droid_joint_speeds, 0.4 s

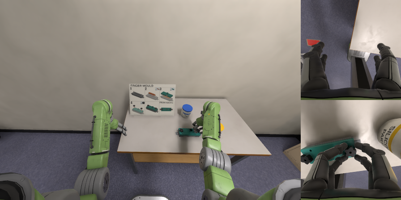R joints 20 9 54 39 135 127 -145, 551 -370 58, 0 0 -100, -18 -98 0, 16, tips 18 -16 147, 18 17 147, -18 17 146, -18 -16 147. L joints 8 -23 83 56 110 159 -158, 467 251 138, 0 0 -100, 16 -99 0, 126, tips 18 74 147, 18 -74 147, -18 -74 147, -18 74 147. Torso joints 757. Base. Camera 118 1 761, 74 1 -67, 2 -100 0

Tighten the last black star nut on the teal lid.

[0.00, 0.05, -0.13, 0.12, -0.04, 0.07, 0.83, 0.98, 0.000, 0.015, 0.000, 0.000, -0.013, 0.000, 0.000, -0.008, 0.000, 0.000, 0.016, -0.002, 0.00, 0.00, 0.00, 0.00, 0.00, 0.00, 0.00, 0.00, 0.000, 0.000, 0.000, 0.000, 0.000, 0.000, 0.000, 0.000, 0.000, 0.000, 0.000, 0.000, 0.000, 0.000, 0.000, 0.000]
